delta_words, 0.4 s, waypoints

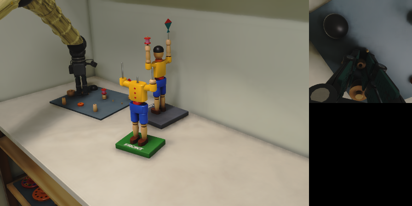R -369 571 1511, 0 100 -1, 18 -1 -98, 17. Base. Camera 598, -1 39 92, 100 3 0

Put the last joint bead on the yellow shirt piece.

R up 20 close 7 B500500500
